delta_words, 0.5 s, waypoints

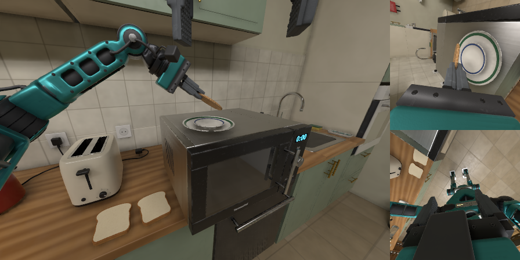R 36 -52 149, 0 100 0, 94 0 -35, 94. L 12 33 423, 76 58 31, -53 82 -22, 5. Camera 437, 0 34 94, 100 0 0

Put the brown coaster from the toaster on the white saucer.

R right 0 L right 3 down 8 away 1 tipaway 0 close 5
